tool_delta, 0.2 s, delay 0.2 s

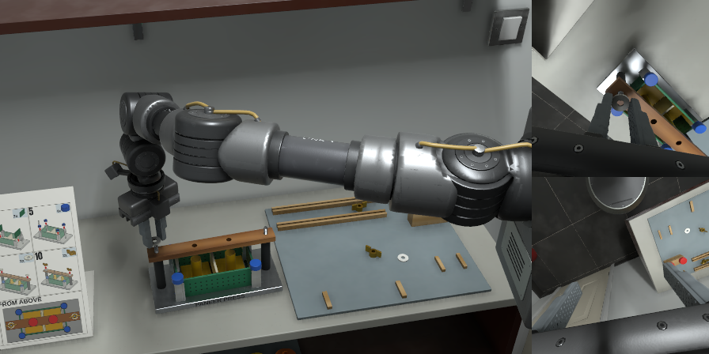R 604 615 1086, 0 100 0, -100 0 1, 110. L -230 913 1053, 0 100 0, 72 0 70, 23. Base. Camera 1066, 0 59 81, 100 1 0

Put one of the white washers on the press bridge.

R500500500 L500501512500500500477 B500500500
